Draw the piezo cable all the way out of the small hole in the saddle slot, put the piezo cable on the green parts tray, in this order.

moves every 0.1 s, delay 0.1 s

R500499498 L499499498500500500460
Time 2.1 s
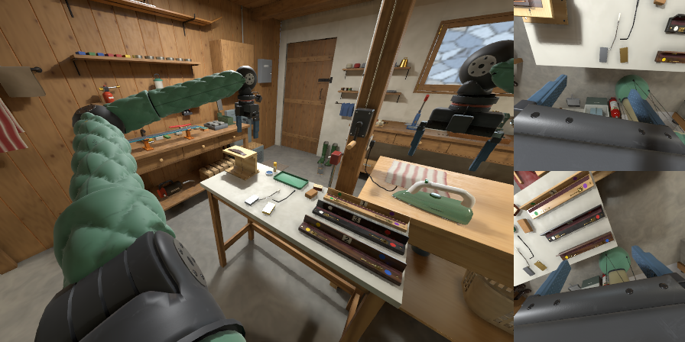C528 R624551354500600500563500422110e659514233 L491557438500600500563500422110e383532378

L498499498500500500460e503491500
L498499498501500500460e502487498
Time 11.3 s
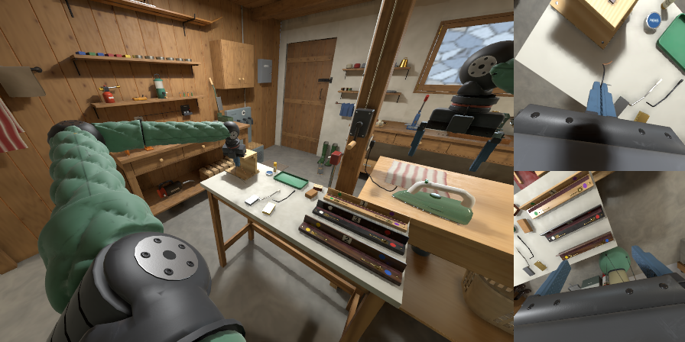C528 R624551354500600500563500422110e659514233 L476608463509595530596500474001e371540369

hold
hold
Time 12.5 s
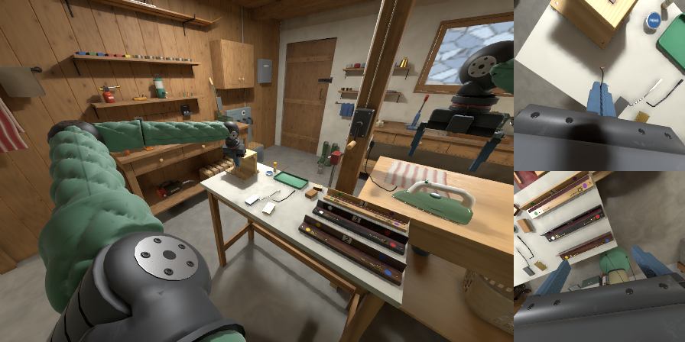C528 R624551354500600500563500422110e659514233 L476608463509595530596500474001e371540369

hold
hold
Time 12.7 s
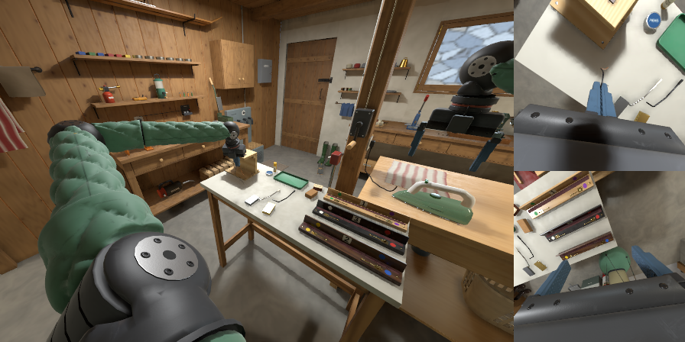C528 R624551354500600500563500422110e659514233 L476608463509595530596500474001e371540369

hold
hold
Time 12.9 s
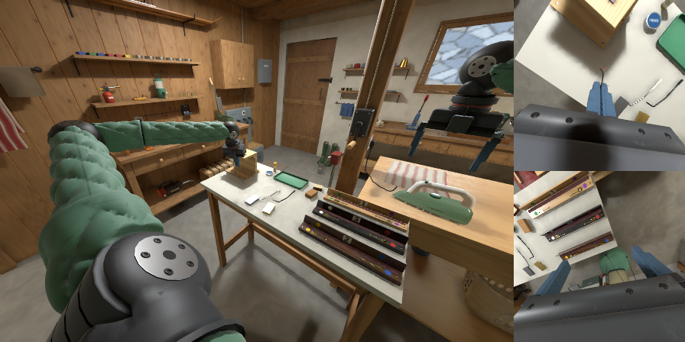C528 R624551354500600500563500422110e659514233 L476608463509595530596500474001e371540369

hold
hold
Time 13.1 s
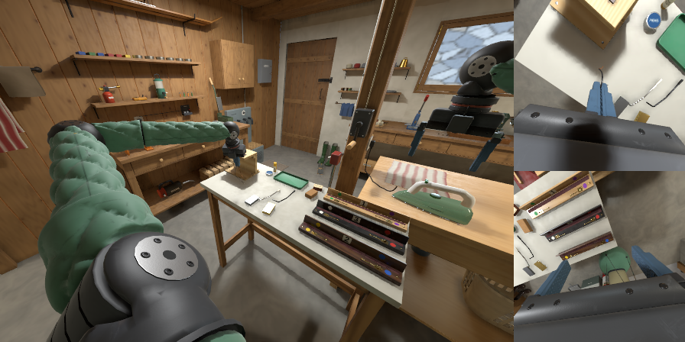C528 R624551354500600500563500422110e659514233 L476608463509595530596500474001e371540369

hold
hold
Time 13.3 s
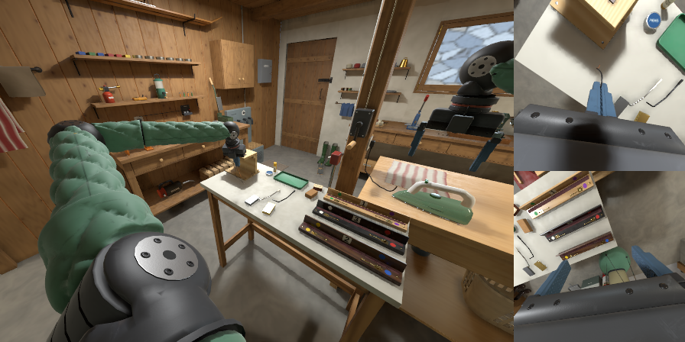C528 R624551354500600500563500422110e659514233 L476608463509595530596500474001e371540369

hold
hold
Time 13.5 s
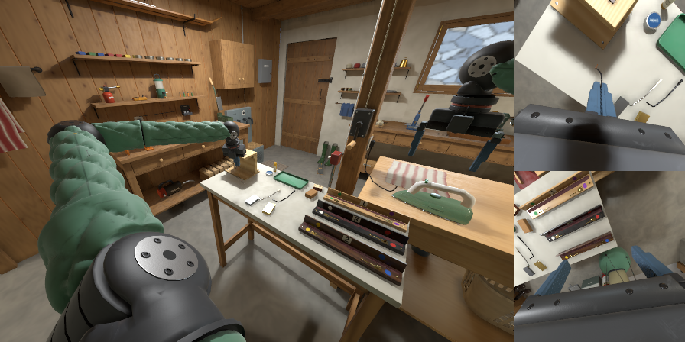C528 R624551354500600500563500422110e659514233 L476608463509595530596500474001e371540369

hold
L501498499
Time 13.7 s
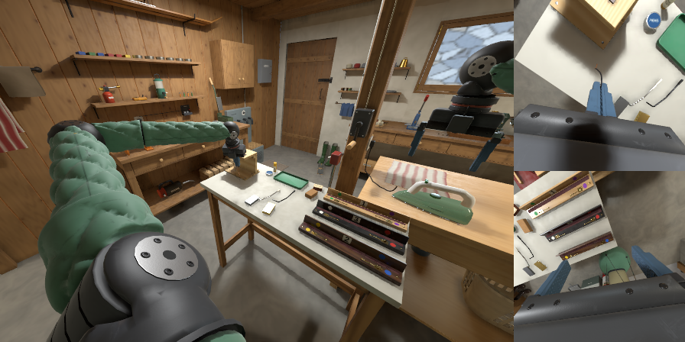C528 R624551354500600500563500422110e659514233 L476608463509595530596500474001e371540369

L503497500
L509494502500499500500
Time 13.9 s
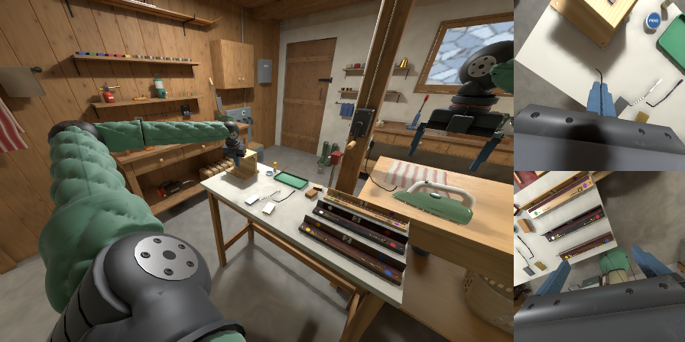C528 R624551354500600500563500422110e659514233 L476608463508595530596500474001e371541370

L517492505499497500500
L527490510499496501500
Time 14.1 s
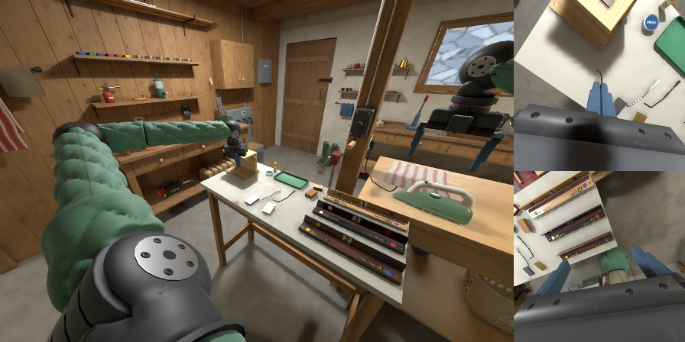C528 R624551355500600500563500423110e659514233 L480606464508595529597500475001e373543372

L536488514499495501500
L543488516499495500500
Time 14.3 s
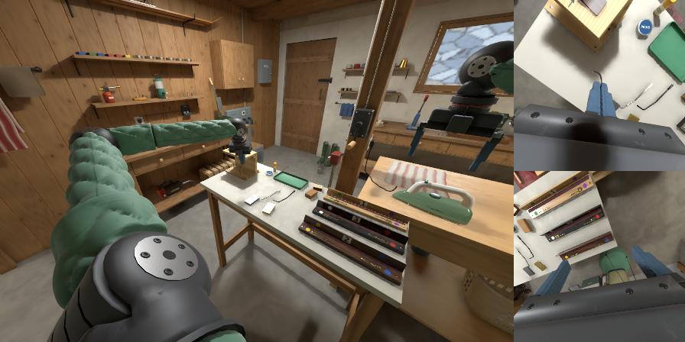C528 R624551355500600500563500423110e659514233 L487604467506596529598500479001e379550379

L547489518499494500500
L548491518499493501500
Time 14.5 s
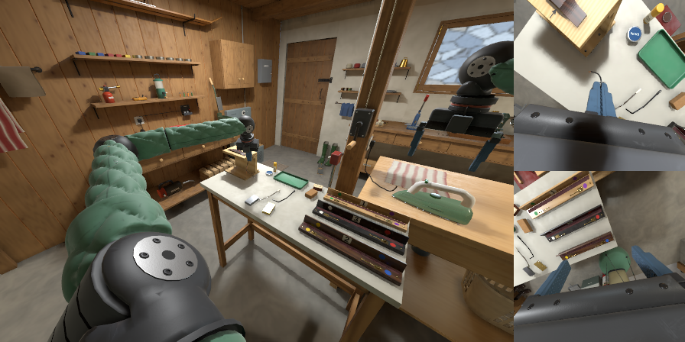C528 R624551355500600500563500423110e659514233 L497602471505596528599500483001e388559385

L550493518499493501500e564545537
L549496518499494500500
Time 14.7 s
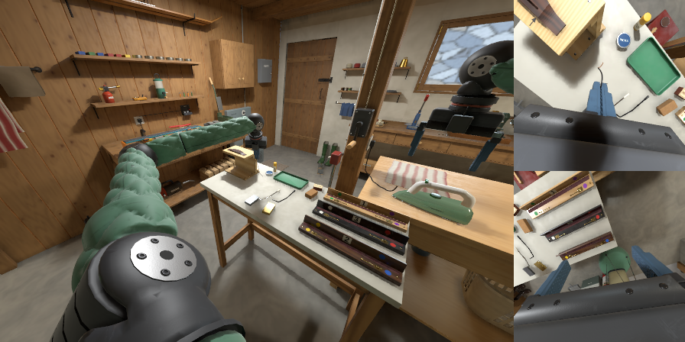C529 R624551354500600500563500422110e659514233 L507601475503596526599500488001e400568393

L548497518499494500500
L547500517499494500500
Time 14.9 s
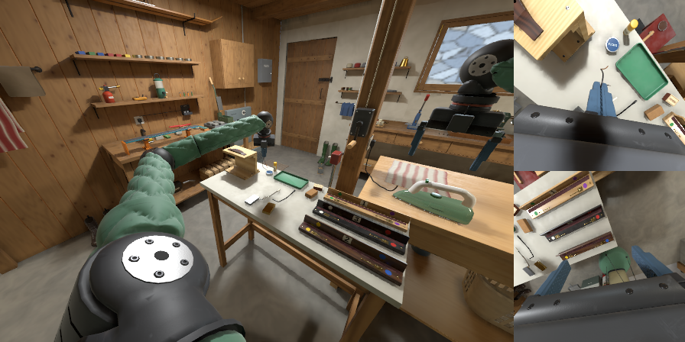C529 R624551354500600500563500422110e658514233 L517601480502597525600500492001e412574398

R499498498 L547502517499494500500
L543505516499494500500
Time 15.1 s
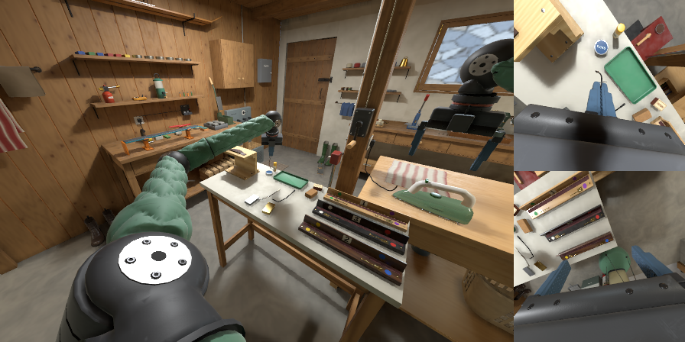C529 R624551354500600500563500422110e658514233 L527602484501597524600500497001e424578402

L539509515499494500500
L532516512500495500500
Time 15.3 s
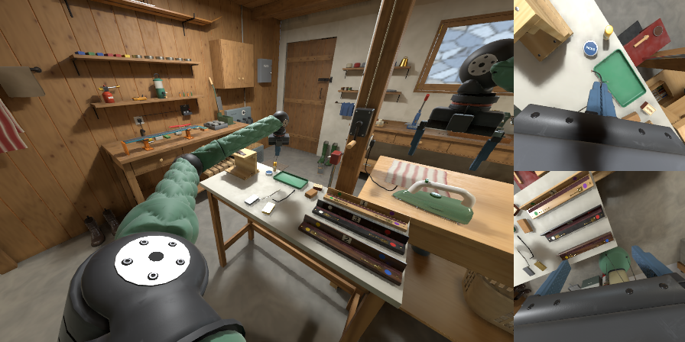C529 R623551354500600500563500422110e658513233 L536604487500597522600500501001e435582404

L524523508500497500500e535511505
L515529504
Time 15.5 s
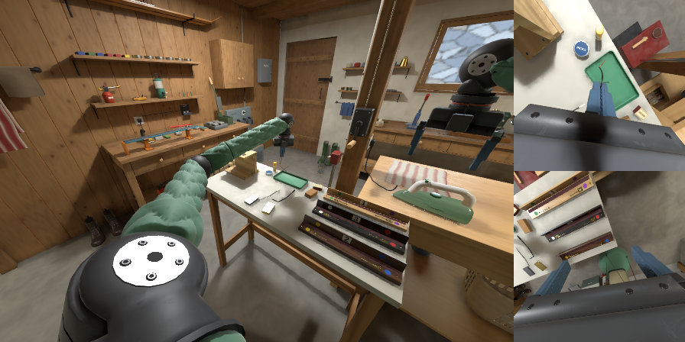C529 R623551354500600500563500422110e658513233 L542609489499598522600500504001e440584405

L507530501501499500500
L505532497
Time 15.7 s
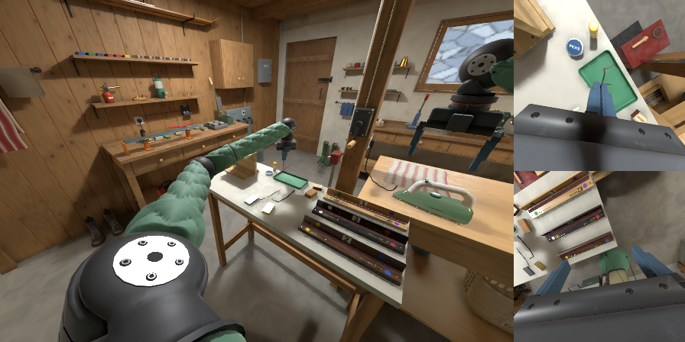C529 R623551354500600500563500422110e658513233 L544616490499598522600500505001e442586405

L506530495
L511527492
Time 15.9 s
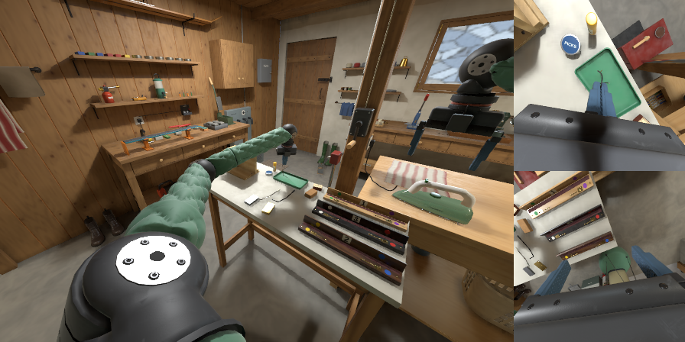C529 R623551354500600500563500422110e658513233 L545623489499597522600500505001e442588405

R500499498 L515526489
L517523488
